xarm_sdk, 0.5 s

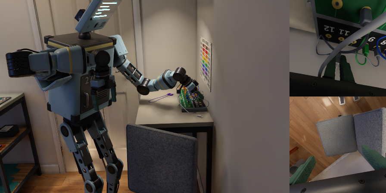R 377 -264 247, 0 0 -100, 1 100 0, 110. L 576 435 83, 59 33 -74, -49 87 0, 11. Base. Camera 1125 -1091 637, -51 80 -32, 85 52 -6
right.set_servo_cartesian([376.8, -264.1, 247.0, 179.9, 0.1, 179.5])
right.set_gripper_position(850)
left.set_servo_cartesian([576.0, 435.4, 83.1, 179.9, 42.2, -150.9])
left.set_gripper_position(83)
base.move(0.0, 0.0, 0.0)

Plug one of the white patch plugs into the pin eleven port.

right.set_servo_cartesian([376.9, -264.0, 246.8, 179.9, 0.1, 179.5])
left.set_servo_cartesian([569.5, 431.8, 65.3, 179.9, 42.2, -151.0])
left.set_gripper_position(0)
